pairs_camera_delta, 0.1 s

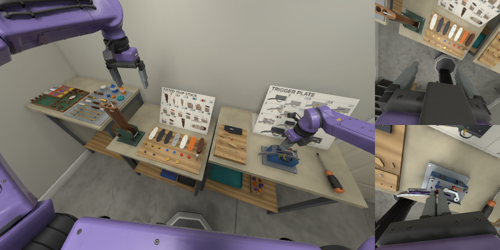R 481 106 624, 0 64 77, 98 -16 13, 8. L -215 -162 492, 0 64 77, 100 7 -6, 94. Base. Camera 1529, 0 -64 -77

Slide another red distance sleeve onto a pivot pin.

R: position x=+0 y=+6 z=+5 grip=-8 | L: position x=+0 y=+0 z=+0 | base forward=+0 left=+0 turn_left=+0.0
